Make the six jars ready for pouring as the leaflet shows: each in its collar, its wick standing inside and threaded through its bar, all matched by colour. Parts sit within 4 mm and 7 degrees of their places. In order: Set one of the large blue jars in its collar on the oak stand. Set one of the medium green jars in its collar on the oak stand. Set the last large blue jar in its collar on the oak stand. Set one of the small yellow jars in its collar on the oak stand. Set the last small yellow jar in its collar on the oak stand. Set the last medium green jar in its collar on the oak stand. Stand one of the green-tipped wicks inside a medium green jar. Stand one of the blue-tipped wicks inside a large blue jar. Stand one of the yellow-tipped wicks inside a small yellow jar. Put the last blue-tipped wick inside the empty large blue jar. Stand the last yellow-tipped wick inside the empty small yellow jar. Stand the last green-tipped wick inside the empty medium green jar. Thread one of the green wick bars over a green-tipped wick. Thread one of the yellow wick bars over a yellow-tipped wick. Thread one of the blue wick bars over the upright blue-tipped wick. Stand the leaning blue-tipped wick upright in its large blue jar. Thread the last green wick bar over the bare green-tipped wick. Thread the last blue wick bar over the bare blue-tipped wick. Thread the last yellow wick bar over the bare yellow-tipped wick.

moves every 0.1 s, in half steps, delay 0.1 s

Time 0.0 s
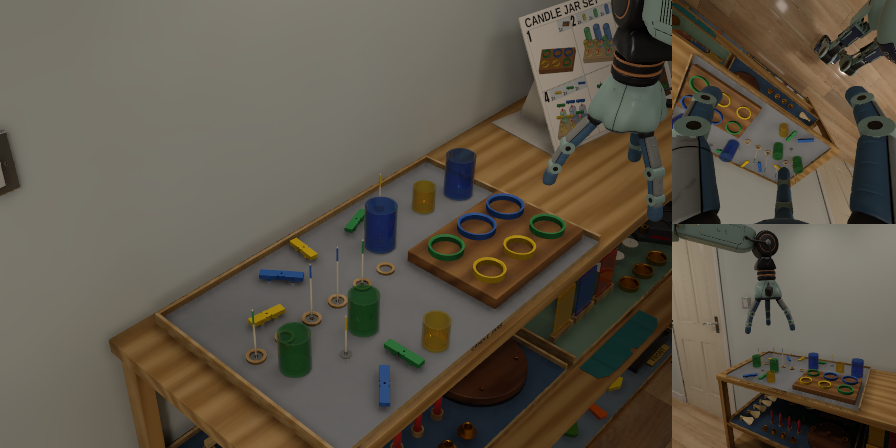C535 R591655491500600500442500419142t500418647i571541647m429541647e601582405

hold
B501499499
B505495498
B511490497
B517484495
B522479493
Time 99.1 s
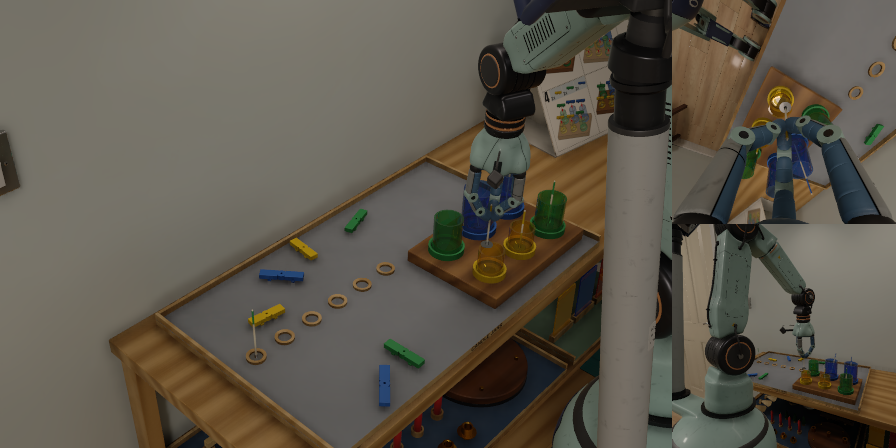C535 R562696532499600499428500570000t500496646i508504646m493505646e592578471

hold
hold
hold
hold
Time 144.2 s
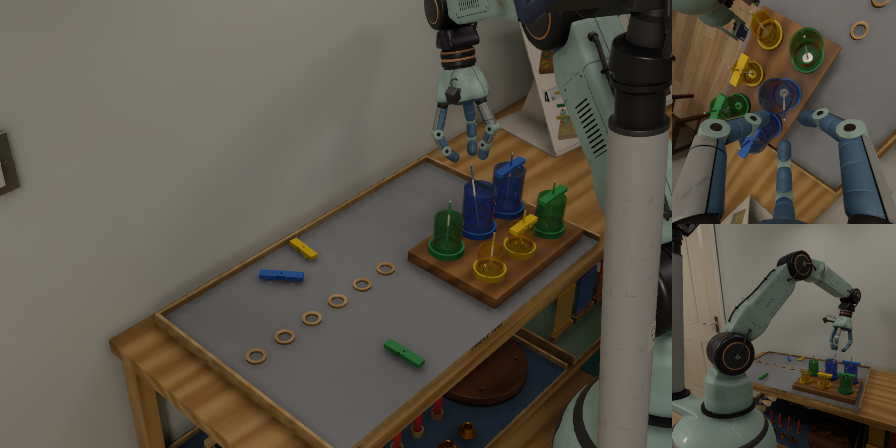C535 R557694575516593467433535565039t500473647i524514646m476514647e576606519

R503524492t500505500i497498500m504497500
R504520493t500505500i496498500m505497500
R504520493t500505500i497498500m505497500
R503518494t500505500i496498500m505497500
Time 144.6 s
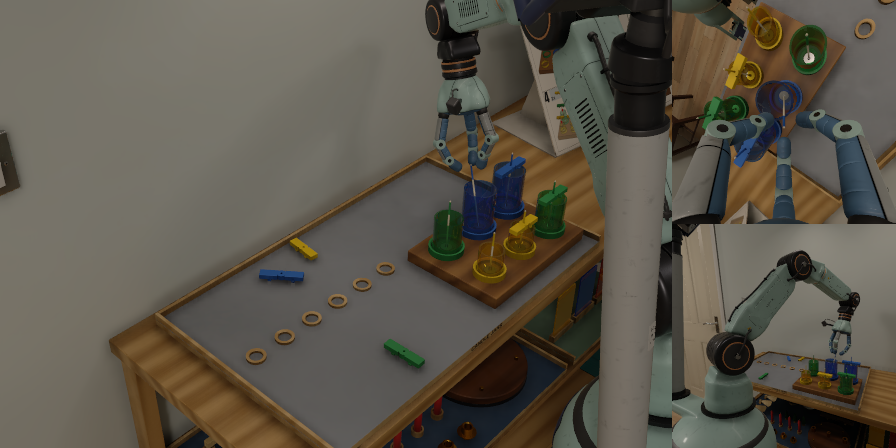C535 R558699573516593467433535565028t500479647i520512646m481511647e576606519

R500514494t500505500i496498500m505497500
R502510496t500505500i496498500m505497500
R501506499t500505500i496498500m505497500
Rt500505500i496498500m505497500
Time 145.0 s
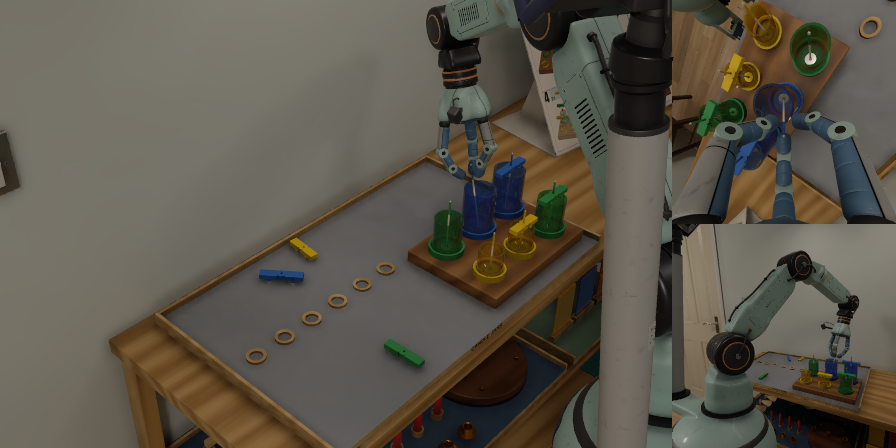C535 R558702572516593467433535565016t500485647i516509646m487507647e575606519

Rt500505500i496498500m505497500
Rt500505500i496497500m505497499
Rt500505500i496497500m505497499
Rt500504500i496497500
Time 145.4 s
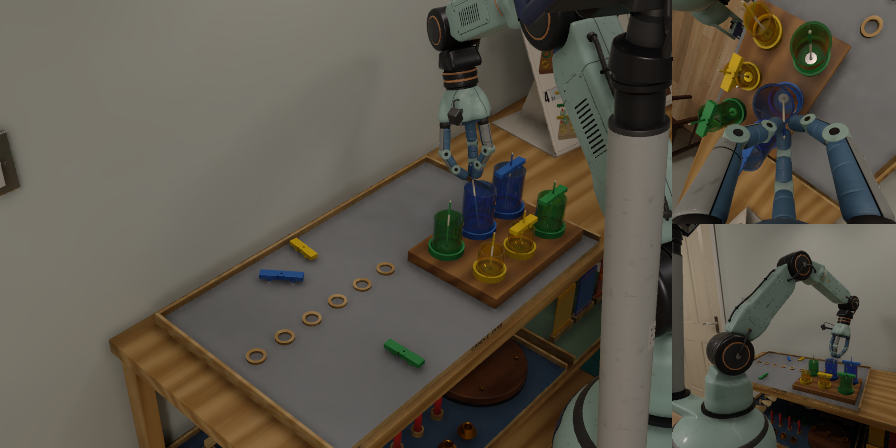C535 R558702572516593467433535565004t500492647i511507646m493504647e575606519

Ri496497500
Rt500503498i497498498m503498498
Rt500504497i496498497m504498497
hold
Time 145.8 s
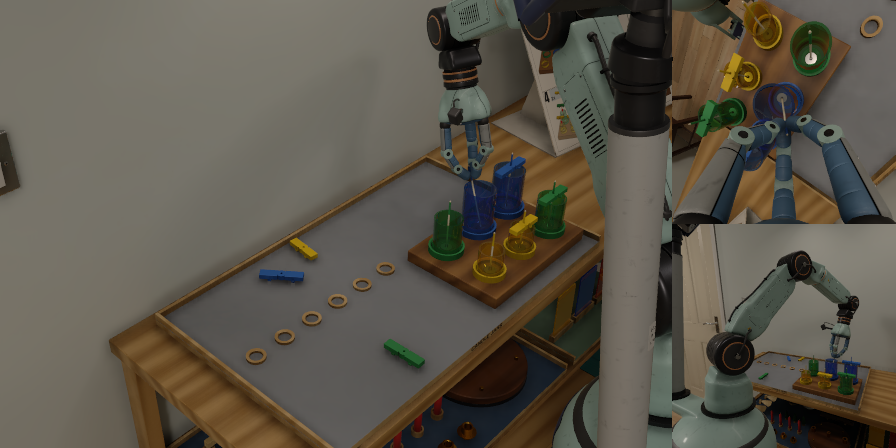C535 R558702572516593467433535565000t500494647i509505647m495503647e575606519

Rt500503498
Rt500502499
hold
hold
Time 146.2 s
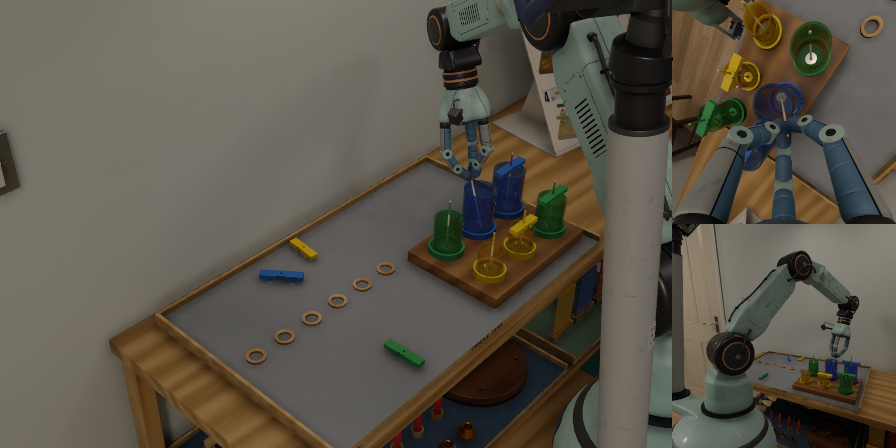C535 R558702572516593467433535565000t500495646i509506646m495502646e575606519

R500494497501500501500
R503488494506500503500
R507482487514500506500
R508476482521500511500
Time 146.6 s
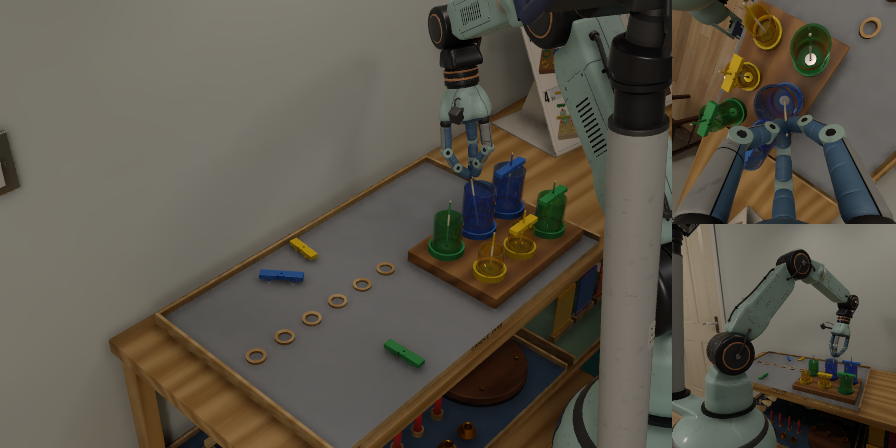C535 R558701572515594469432533566000t500494646i509506646m495502646e576604518

R509472478525500512500
R512472478528500512500
R512478478525500512500i496497498m503500499
R509482480522500512500
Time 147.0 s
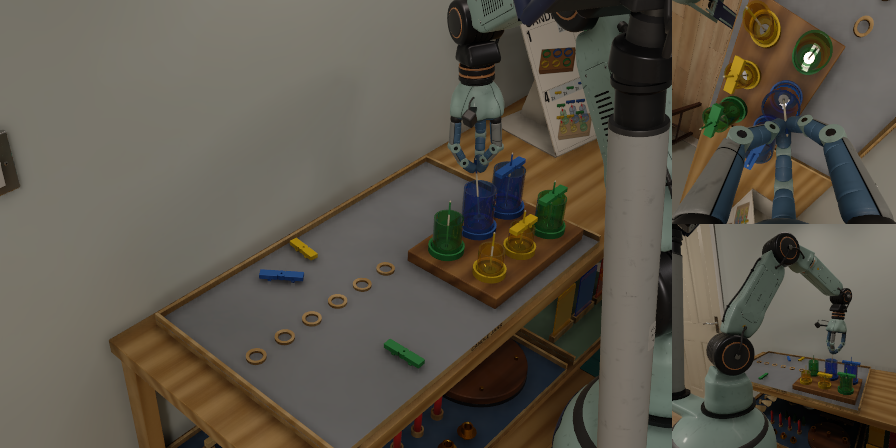C535 R560696568507599486430515570000t500494646i509506646m495502646e581592504

R506488486517500509500
R505492490510500505500
R502496496504500502500
hold
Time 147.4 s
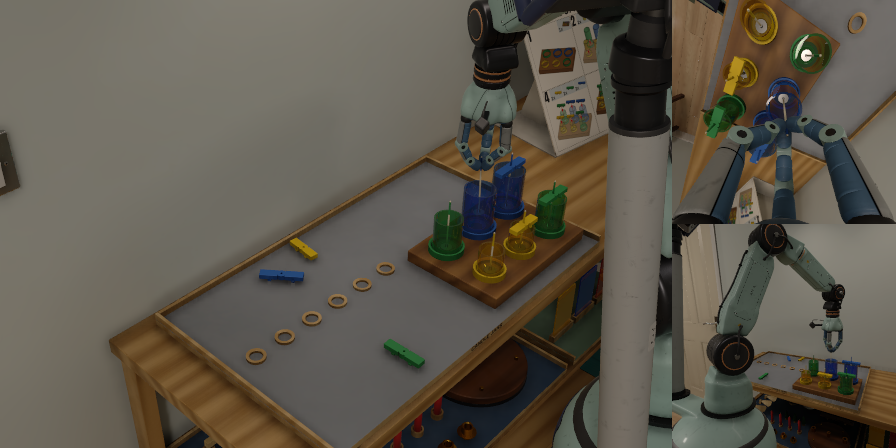C535 R562693565500600499430501571000t500494646i509505646m495503646e585586494

hold
hold
hold
R503514500500500503500
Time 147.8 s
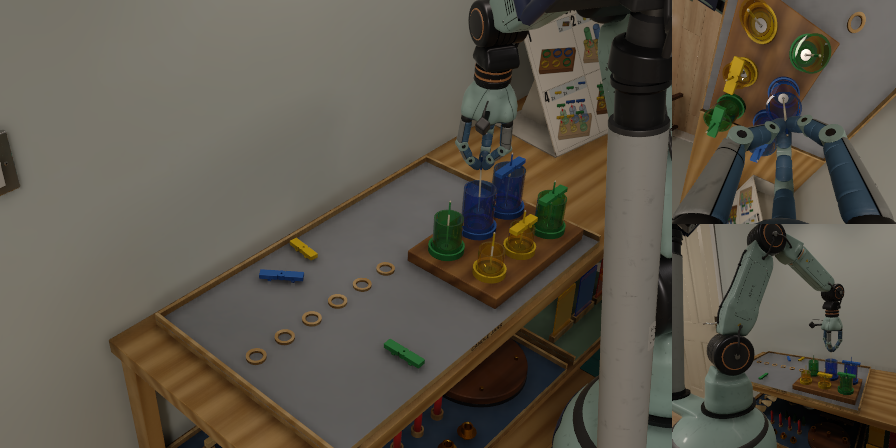C535 R562693565500600500430500571000t500494646i509505646m495503646e585586494

R504526502501500504500
R504528502500500506500
R504524502500500506500
R503520500
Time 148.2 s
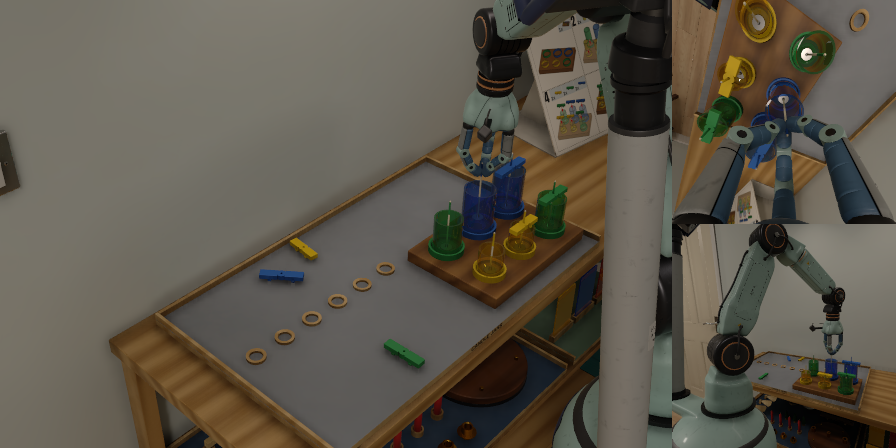C535 R562697565497600500430498571000t500494646i509505646m495503646e585586495

R501516499
R499512499
R500508500
hold
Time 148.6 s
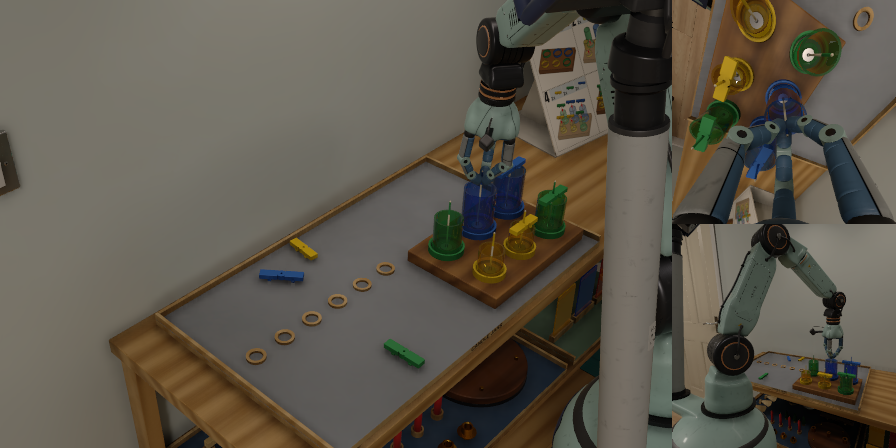C535 R562701565496600500430497571000t500494646i509505646m495503646e585587497

hold
hold
Rt500501499i498499498m502499499
Rt500501500i499500500m501500500
Rt500498500i502501500m498501500
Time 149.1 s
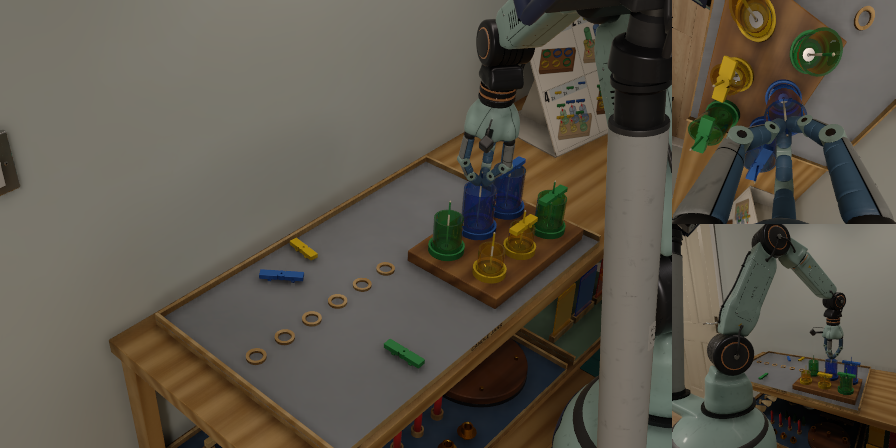C535 R563701565496600500430497571000t500494646i510505646m495503646e585587497

Rt500496500i504502500m496502500
Rt500487500i509505500m489506500
Rt500478500i519511500m480512500
Rt500480500i514508500
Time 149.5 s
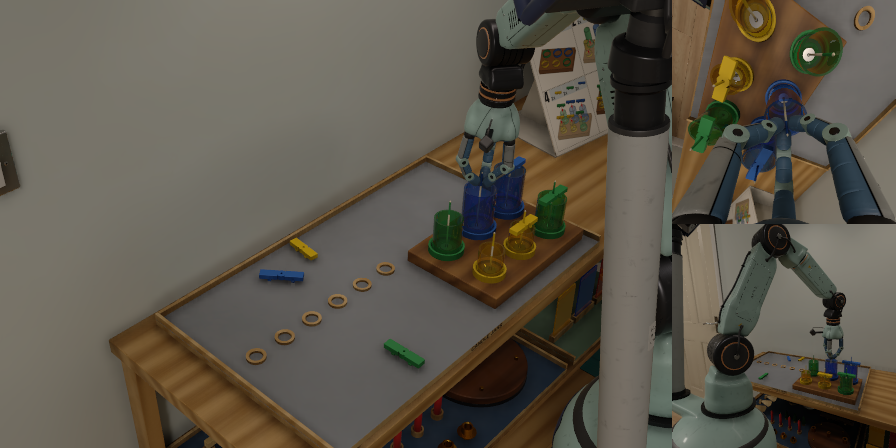C535 R563701565496600500430497571009t500489646i513508646m491505646e585587497

Ri508505500
hold
hold
hold
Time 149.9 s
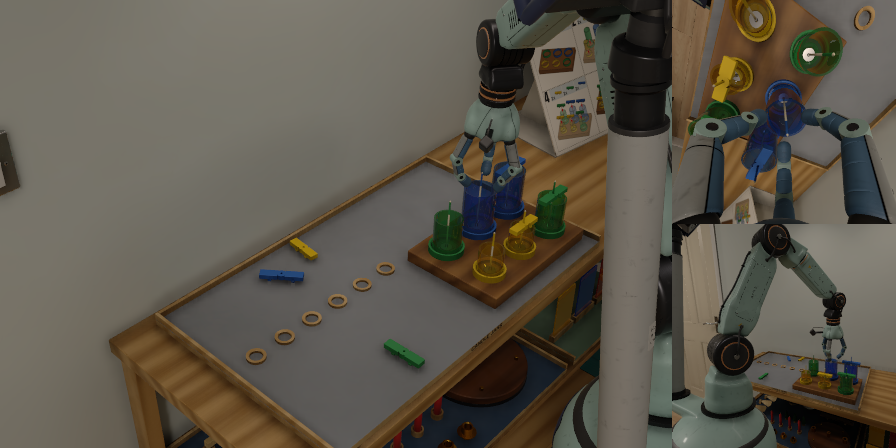C535 R563701565496600500430497571045t500469646i526516646m474515646e585587497

R500498500
R500484500
R500460500
R491444481500494500500
R476438451501484501500
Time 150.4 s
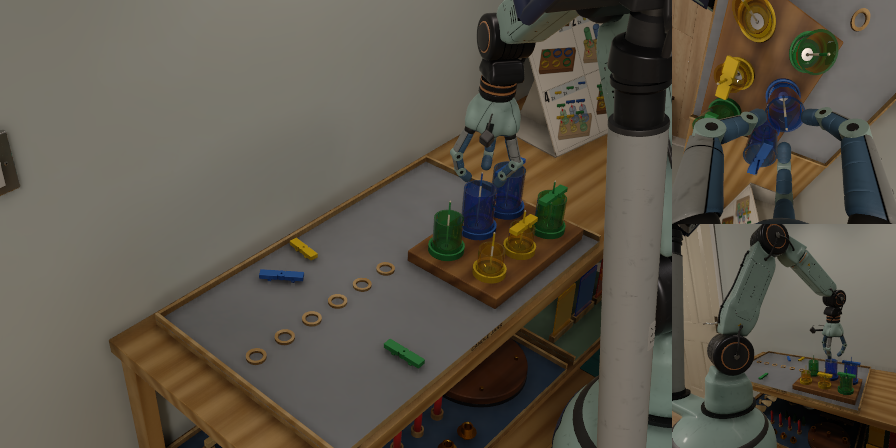C535 R563697565496600500430497571046t500469646i526516646m474516646e585586495

R461452421501470499500
R452474402500456497500
R445492392500448497500
R444498388500446497500
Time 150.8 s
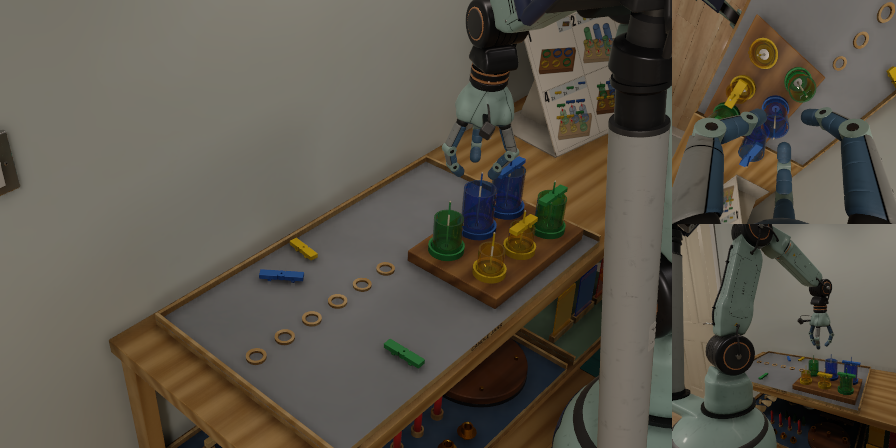C535 R555687550497600500416497555046t500469646i526516646m474516646e588581481

R445500387500446497500
R444500385500446497500
R444502388497446497500
R444504388497446497500
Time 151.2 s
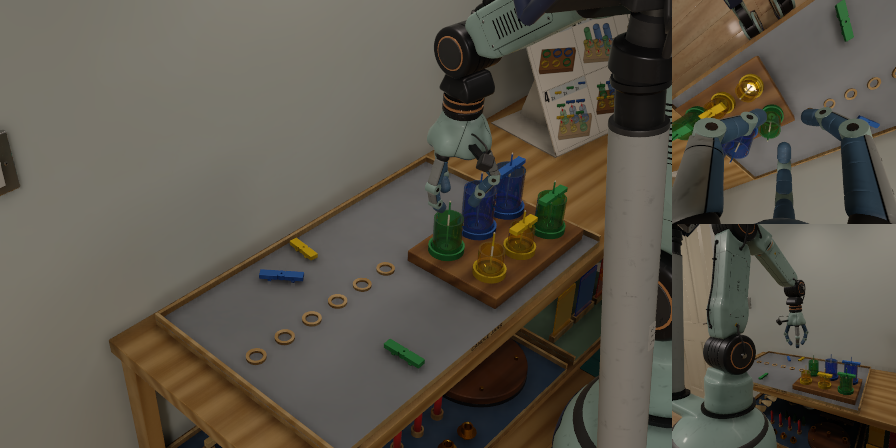C535 R543687526499600501402499518046t500469646i526516646m474516646e592578469

R445516389497446500500
R447534394497446500500
R453560404497446500500
R461584421497446500500
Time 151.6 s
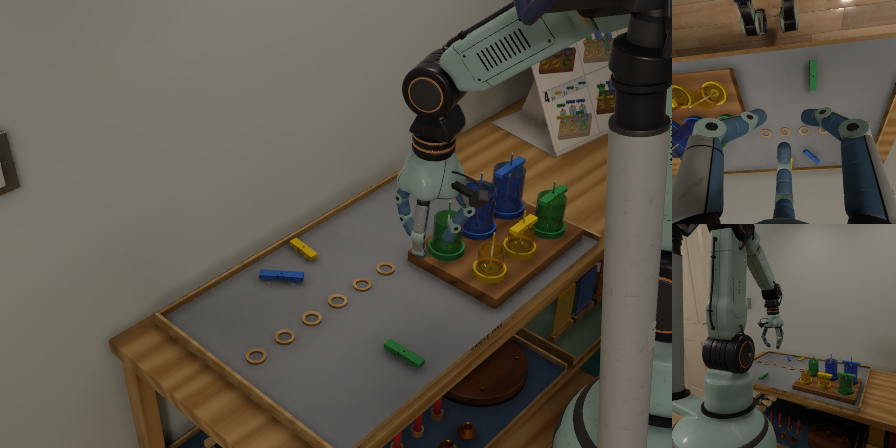C535 R532690502501600501403501477046t500469646i526516646m474516646e594577468

R471600443496446501500
R480612461497448503500
R489606477499454501500
R493584487499464501500
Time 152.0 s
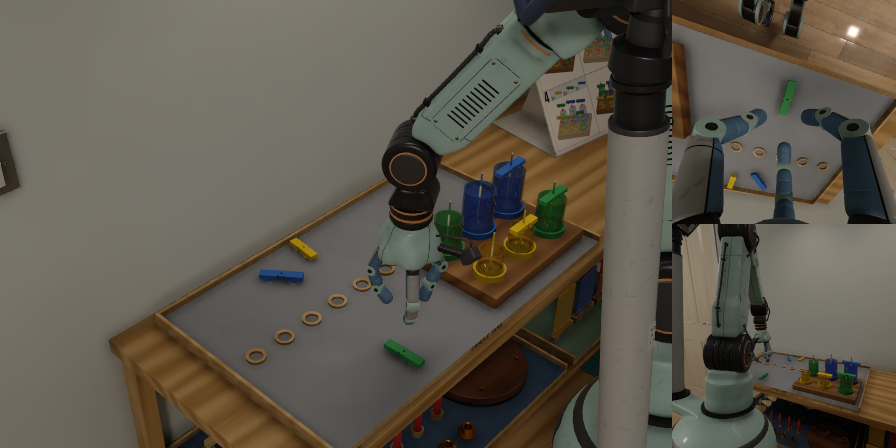C535 R525710489501600500419501441046t500469646i526516646m474516646e579581473

R497556494499476501500
R501534499500486503500
R500518500501492501500
hold
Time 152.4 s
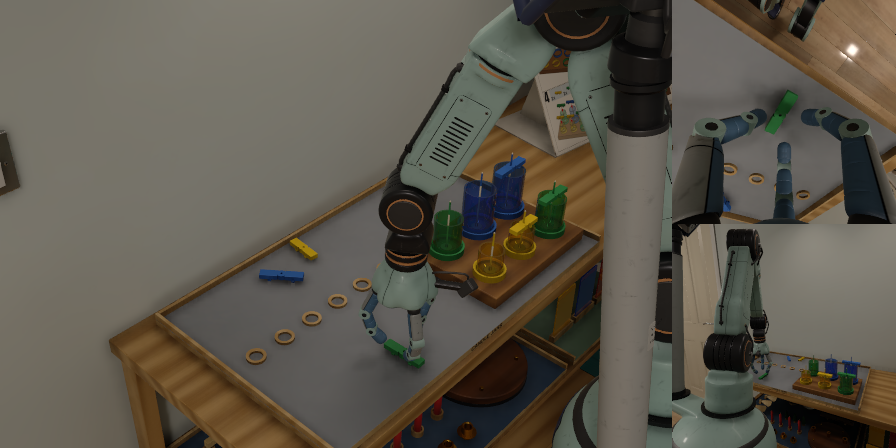C535 R524724487500600500432500426046t500469646i526516646m474516646e567586477

hold
hold
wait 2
R501510501500502500500t500505500i496497500m503498500
R503520500500504500500
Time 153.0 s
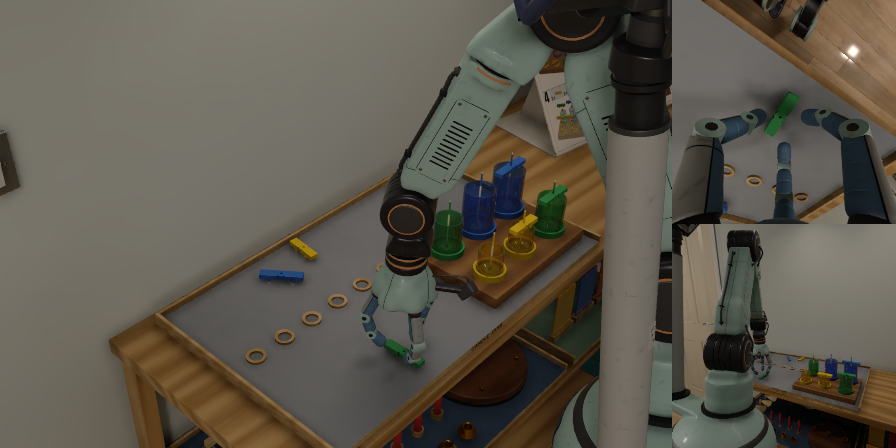C535 R524725487500600500434500425046t500469646i526516646m474516646e567586477

R501522499m503498500
R500518500t500504500i496498500m503498500
R500514500t500504500i496498500m503498500
R500512500t500504500i496498500m503498500
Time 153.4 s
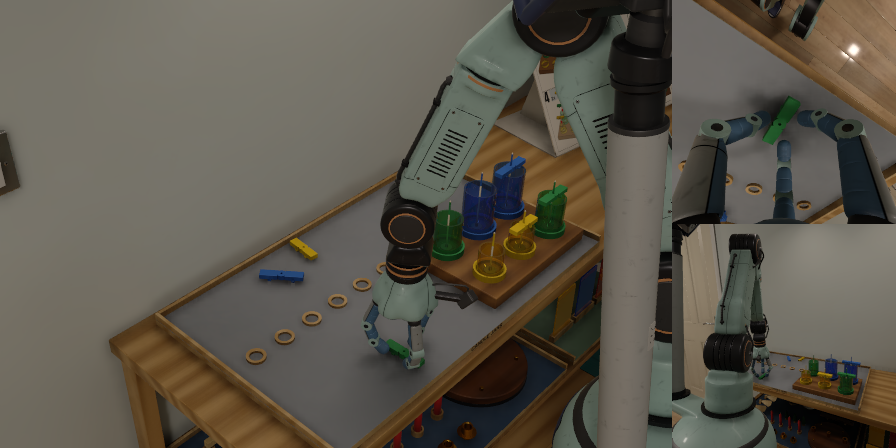C535 R525729487500600500432500426036t500474646i522513646m477514646e563588478

Rt500504500i496498500m503498500
R500502500t500504500i496498500m503498500
Rt500504500i496498500m503498500
Rt500505500i496497500m504498500
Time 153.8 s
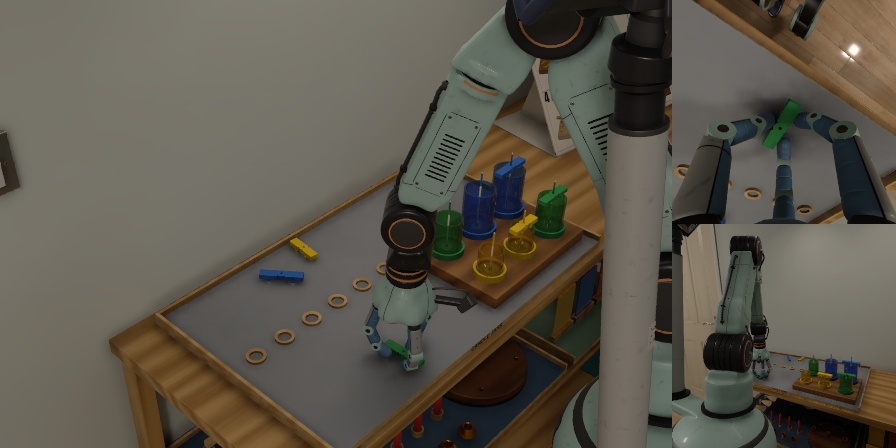C535 R525731487500600501432500426026t500480646i518510647m480511646e562589479

Rt500499500i500499500m504498500
Rm504497500
Rm504497500
Rm504497500
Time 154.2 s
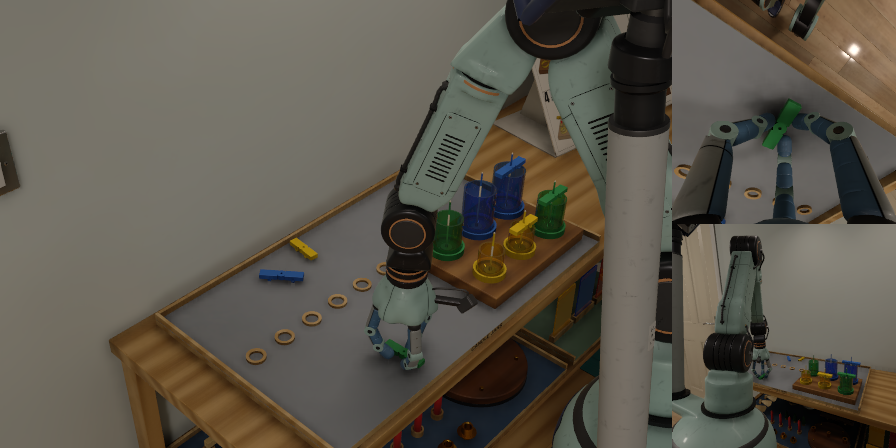C535 R525730487500600501432500426023t500479647i516510647m484510647e562589479

Rm505497500
Rt500503499i498499499m502498499
Rt500505498i495497498m503497498
Rm501498498
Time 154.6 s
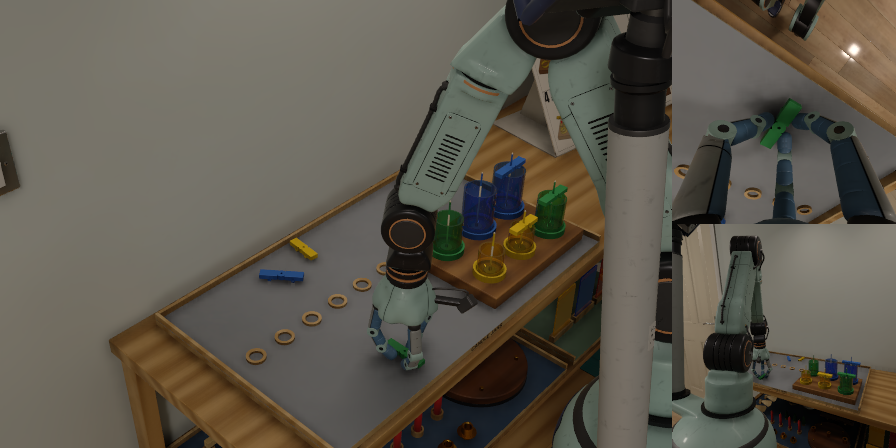C535 R525731487500600501432500426021t500479647i516509647m488508647e562589479

Rt500505498m502498498
Rt500504499i499498500m501497499
Ri500498500
R500496500
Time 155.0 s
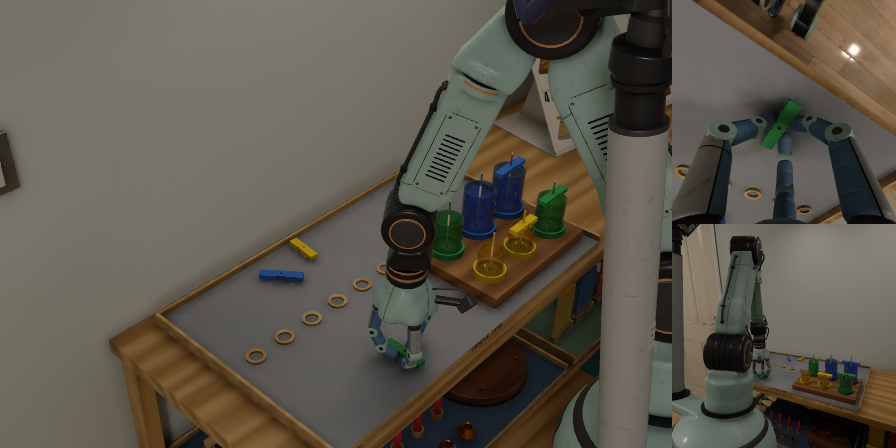C535 R525731487500600501432500426017t500480647i513509646m489508646e562589479

R500478503
R501454504500504500500
R505426511500524500500i501497499m500496499
R508408523500546500500
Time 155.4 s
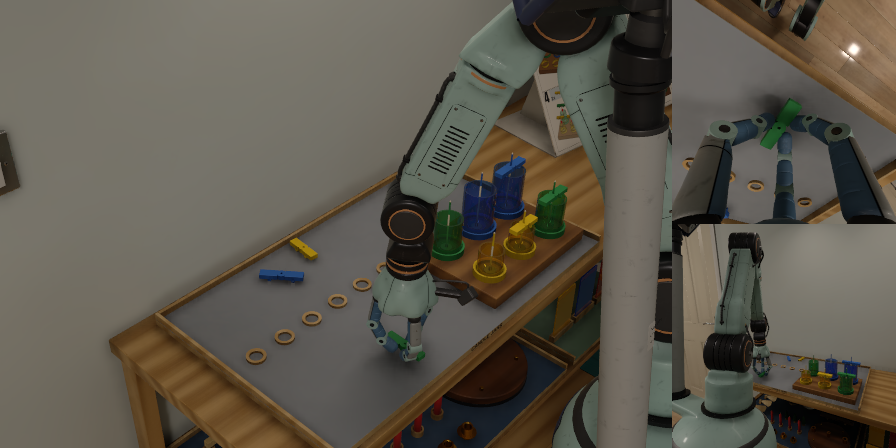C535 R525725488500600501431500427017t500479647i513509646m488508646e566587477

R513406540499558499500
R519412559499564499500
R526426577500566500500
R531444591500568500500
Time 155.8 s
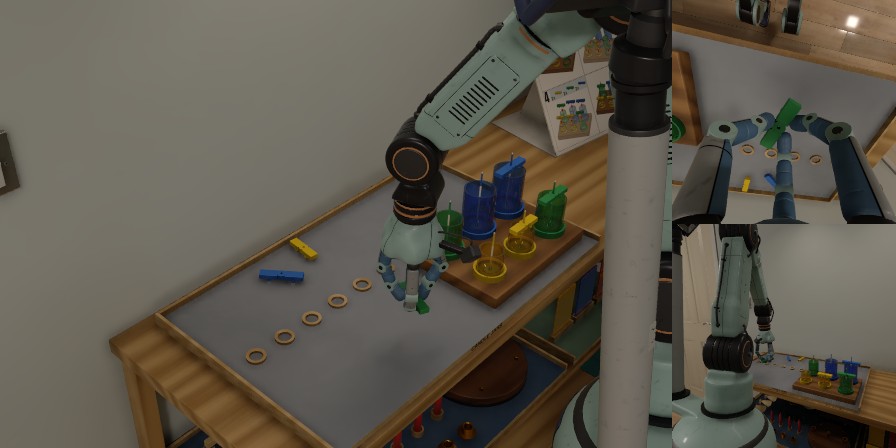C535 R527706496500600500409500459017t500479647i513508645m488507646e583580473

R535464602500566500500
R535482607500564497500
R536492609500566497500
R536498611501566499500
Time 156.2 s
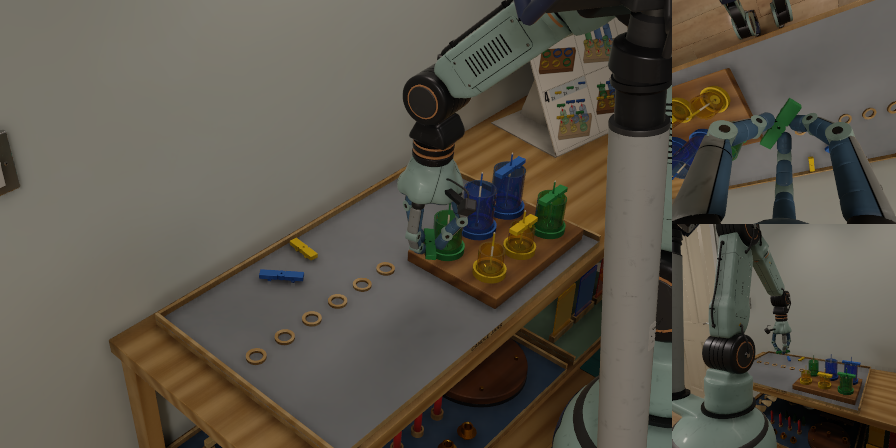C535 R534697516499600499400500507017t500479647i513508645m488507646e587579474

R538502610501566499500
R536502606501564499500
R529502586501552499500
R522502564503538497500
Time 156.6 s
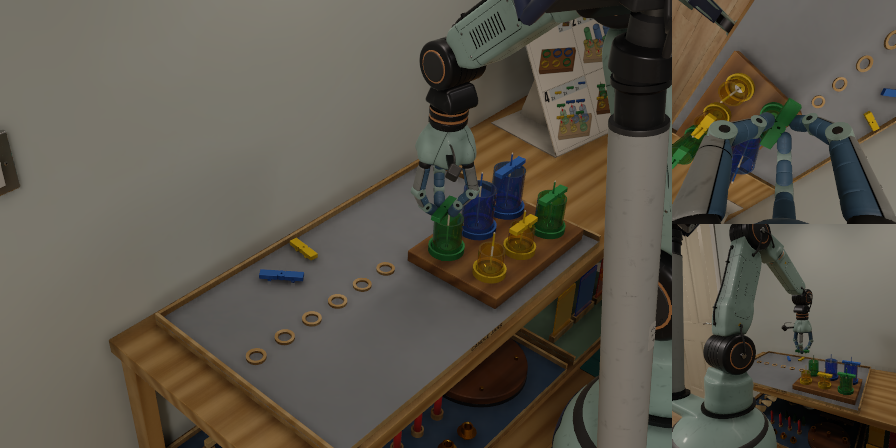C535 R542697540500600499415500553017t500479647i513508645m488507646e583582483

R514502541504524499500
R506502524503514500500
R504500510
hold
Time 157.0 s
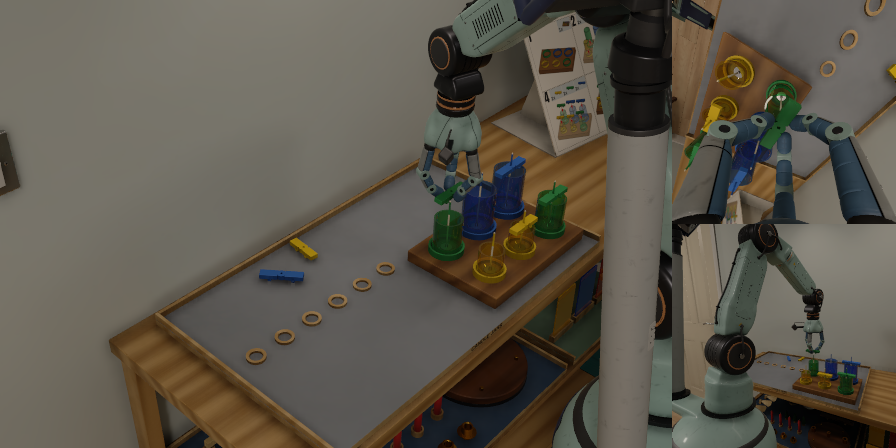C535 R545697550500600500428500569017t500479647i513508645m488507646e582584488

R500500500
hold
hold
R499510501500498500500
R499520501500494500500
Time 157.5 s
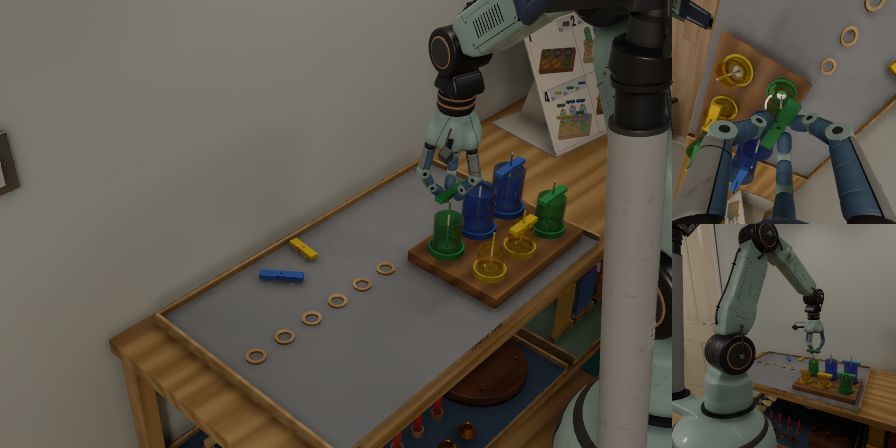C535 R546697550500600500428500570017t500479647i513508645m488507646e582584488

R500524500
R500524500
R500522500
R500520500
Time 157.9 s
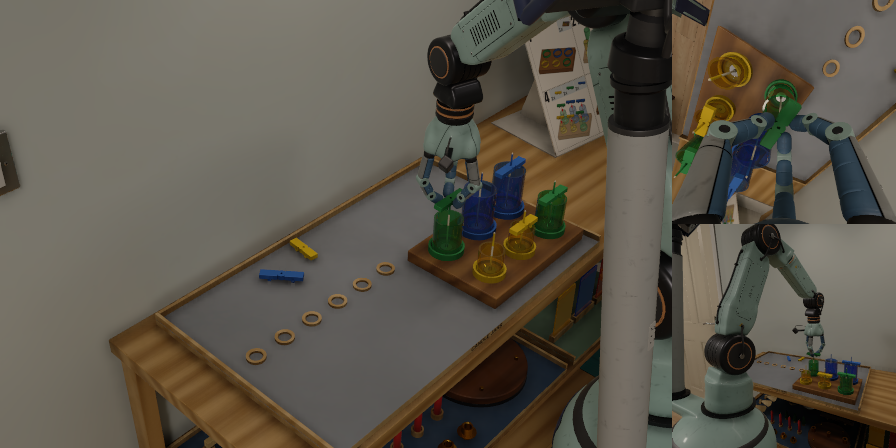C535 R545701550500600500426500568017t500479647i513508645m488507646e580586490

R500520500
R500520500
R500520500
R500516500
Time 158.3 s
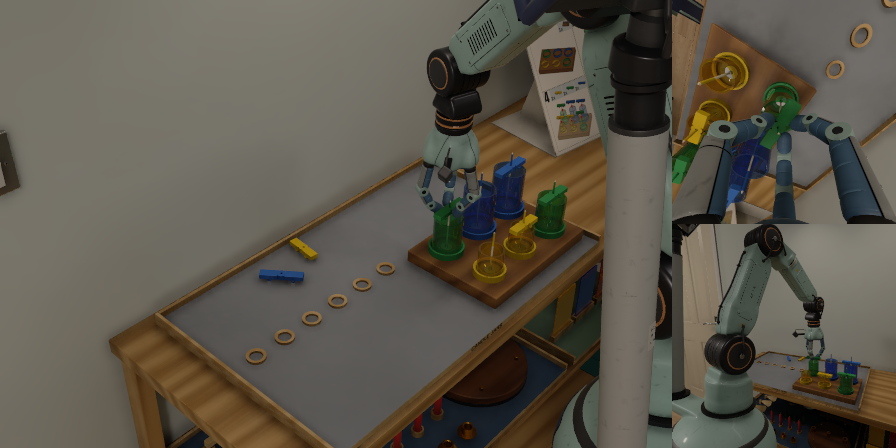C535 R546706550500600500426500568017t500479647i513508645m488507646e579587493

R500510500
hold
hold
hold
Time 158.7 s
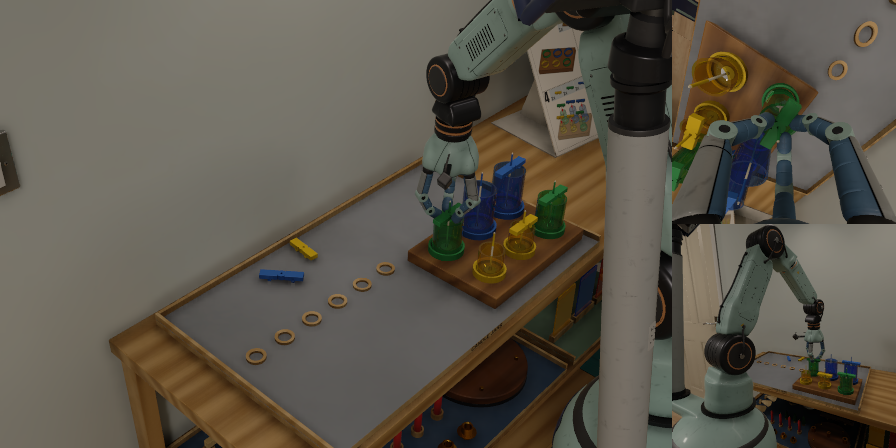C535 R545708550500600500426500568017t500479647i513508645m488507646e578588494

Rt500503499i500499500m500499500
Rt500501500i499500500m501500500
Rt500498500i502501500m498501500
Rt500496500i504502500m496502500
Rt500490499i511505500m487506500
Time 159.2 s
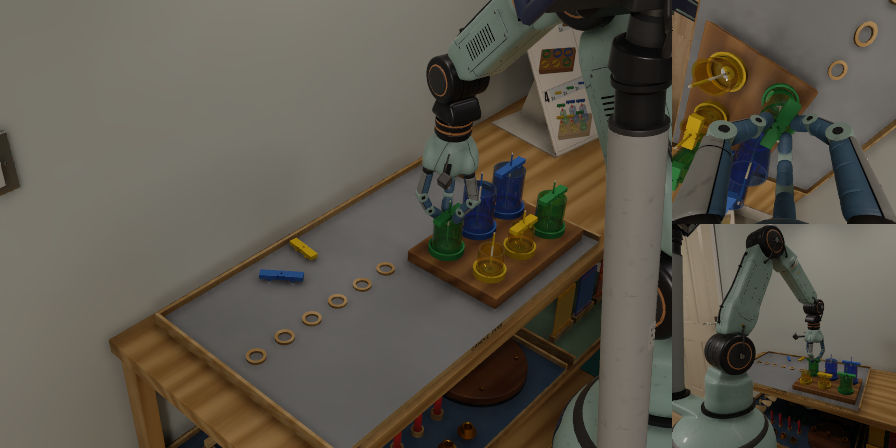C535 R545708550500600500426500568020t500478647i514509645m488508646e578588494

Rt500490499i512506501m486507500
Rt500494500m488506501
Rt500497500m492504501
Rm497501500
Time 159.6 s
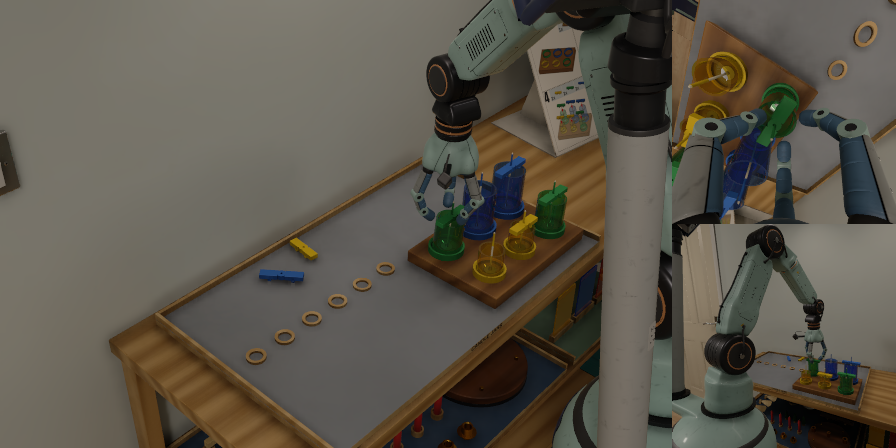C535 R545708550500600500426500568044t500469647i525515646m474515646e578588494

hold
Rm501500500
R500498500
R500482500
R500458500
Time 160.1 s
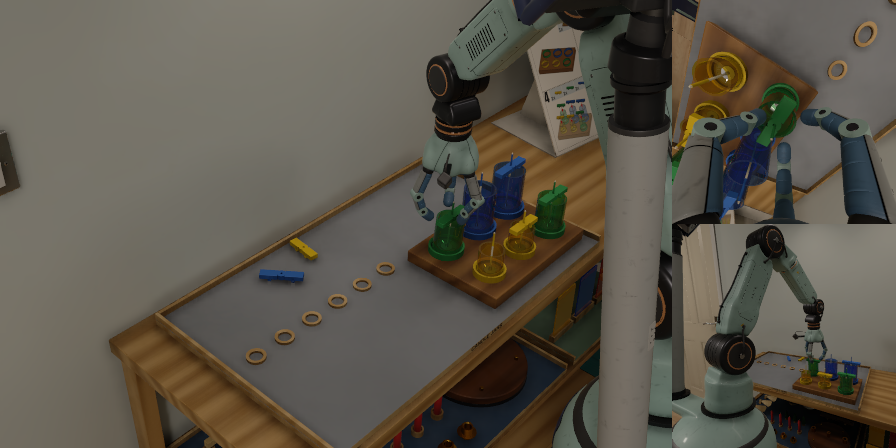C535 R545708550500600500426500568046t500468646i526515646m473516647e578588494

R494432497t500501500
R482408495500502500500
R451418491499510499500
R408452485499524499500
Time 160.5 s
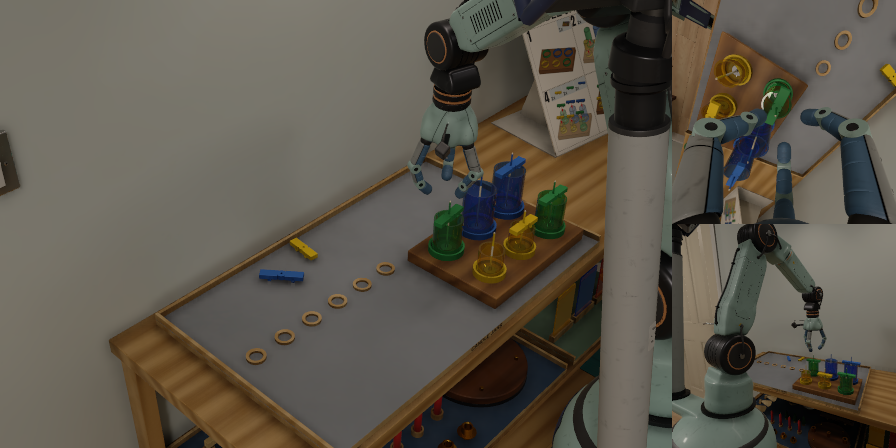C535 R542692549500600500427500569046t500469646i526515646m473516647e582584487

R379486479500532500500
R372498478499536501500
R373502476499536501500
R372502475500536503500
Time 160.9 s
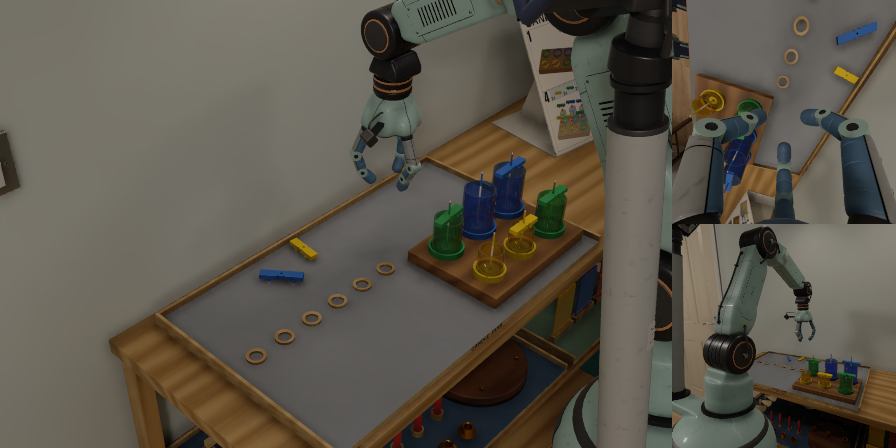C535 R517688545501600500446501584045t500469646i526515646m473516647e574587489

R372508475500536503500
R375522478500536503500
R385548480500536503500
R404576483500536503500
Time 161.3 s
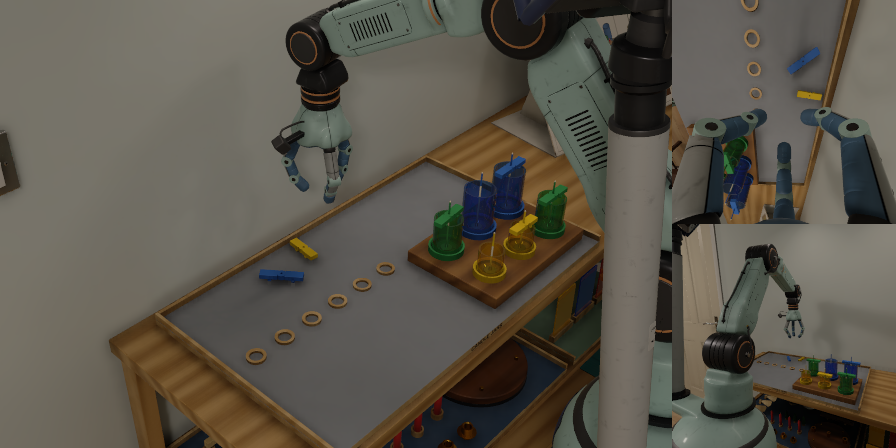C535 R490691540501600500470500595045t500469646i526515646m473516647e559596493

R427602487500536503500
R452620493500536503500
R475612496501532501500
R487592498501526501500
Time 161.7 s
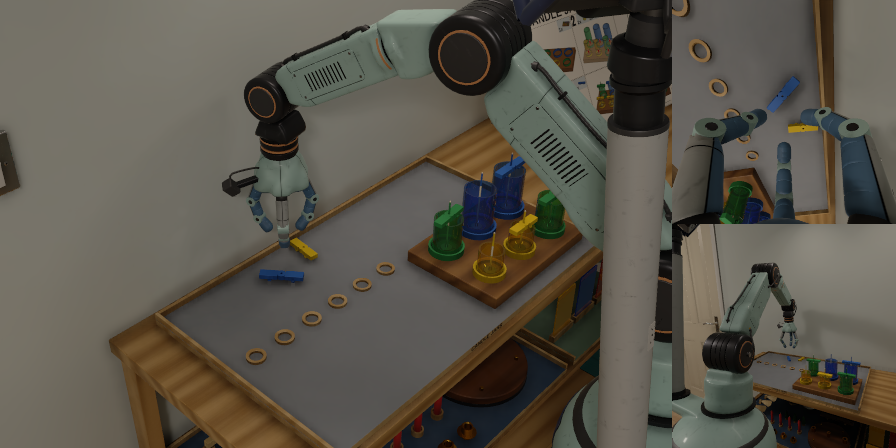C535 R477713537501600500496500600045t500469646i526515646m473516647e545610497

R496564498500518503500
R500538500500510503500
R501520501
hold
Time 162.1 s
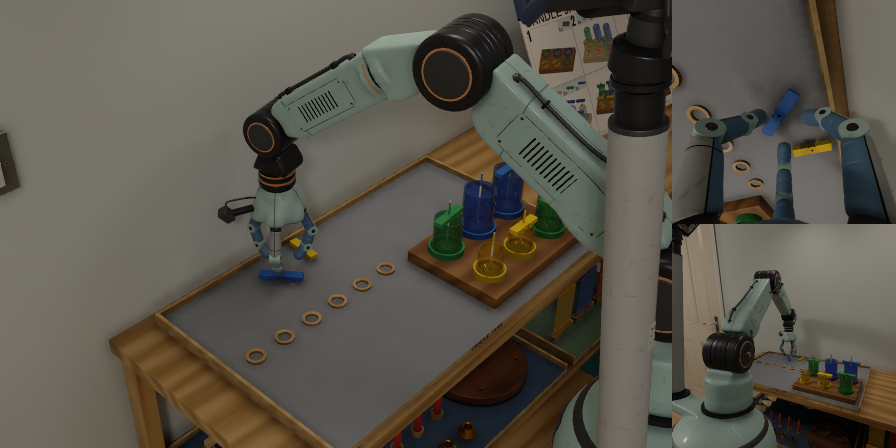C535 R475724537500600500508500600045t500469646i526515646m473516647e540616500

R500502500500500500500
hold
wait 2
R500510497500504500500t500504500i496498500m504497500
R502520496
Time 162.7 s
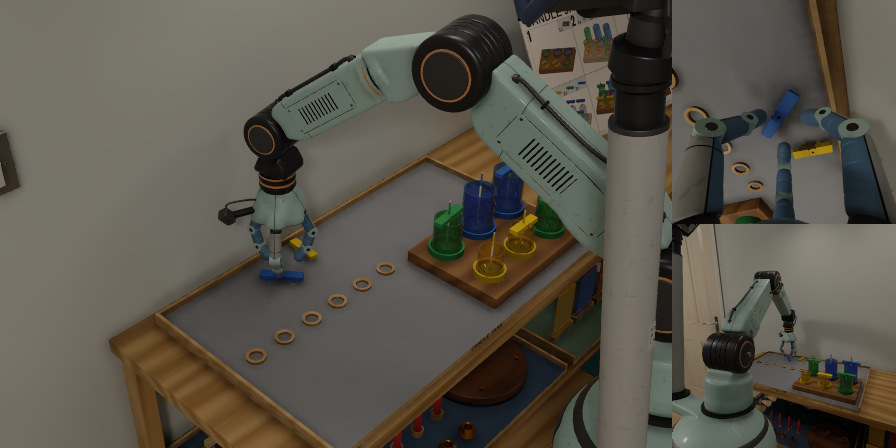C535 R475725537500600500509500600045t500469646i526515646m473516647e540617500

R502522496500502500500t500504500i496498500m504497500
R500518500500502500500t500504500i496498500m504498500
R500514500t500504500i496498500m504498500
R500512500t500504500i496498500m504498500
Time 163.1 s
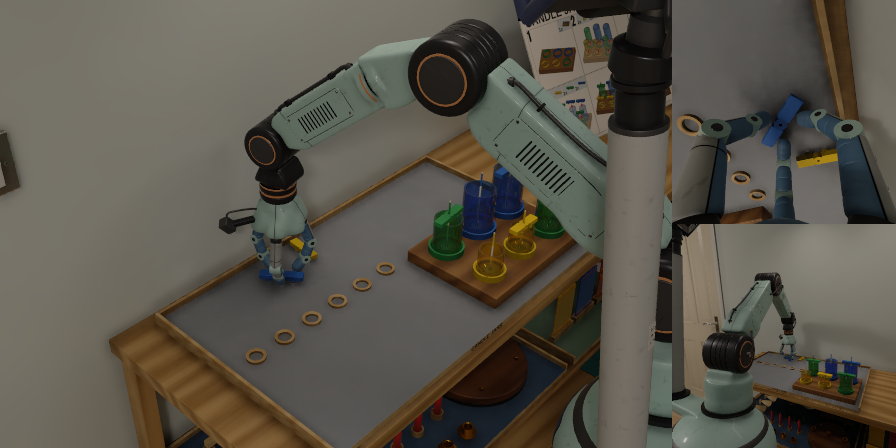C535 R476730537500600500511500599034t500475646i521513646m478512647e539618500

Rt500504500i496498500m504498500
Rt500504500i496498500m504498500
R500500500t500504500i496497500m504497500
Rt500504500i496497500m504497500
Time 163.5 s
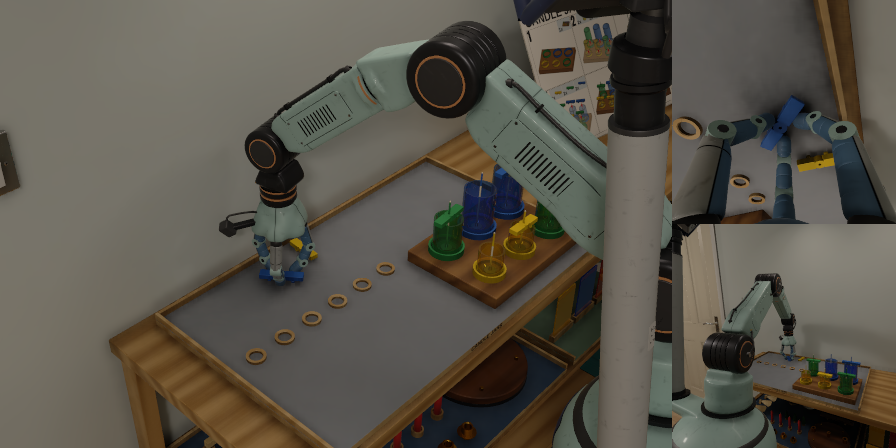C535 R476731536500600500511500599024t500480646i517510646m483510647e538619501

Rt500499500i496497500m500499500
Ri495497500
Ri495496500
Rt500503499i498498499m503498499
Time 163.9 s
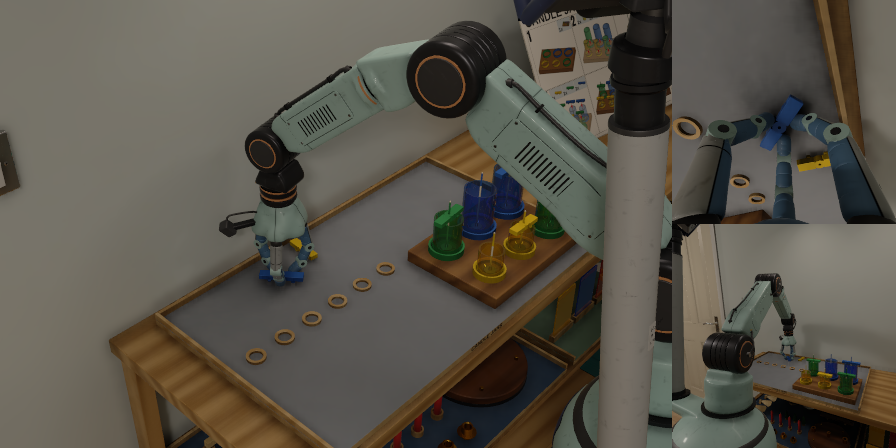C535 R476731536500600500511500599021t500478647i513508647m484509647e538619501

Rt500506498i498498498m506497498
Rm505497498
Ri499497498
Rt500504499m500497500
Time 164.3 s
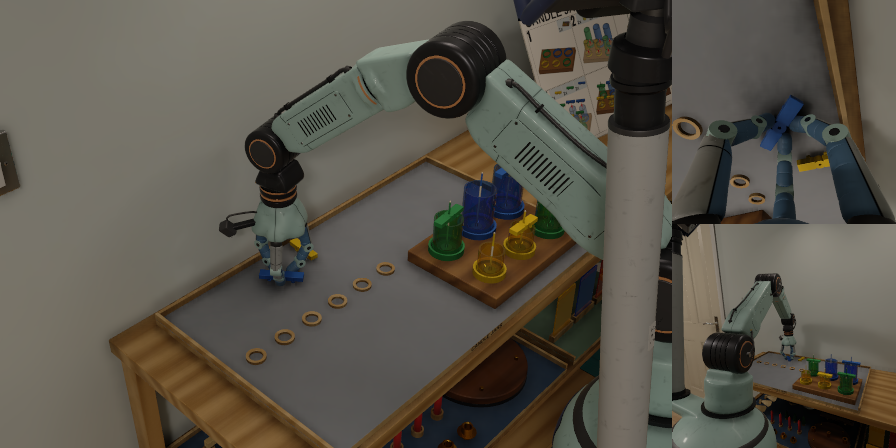C535 R476731536500600500511500599017t500480647i511508646m487508646e538619501

hold
Ri499496499
hold
R500496500
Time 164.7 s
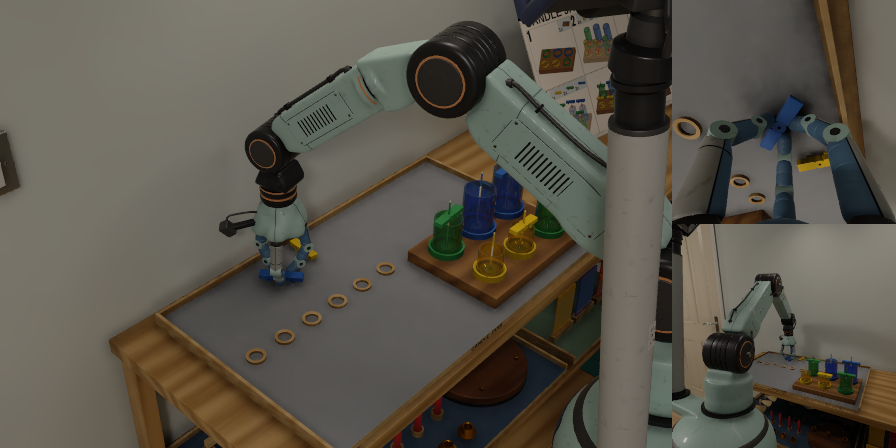C535 R476731536500600500511500599017t500479647i512508646m487508646e538619501

R501476501
R504448502500498500500
R511416503500488500500
R524394508500476500500
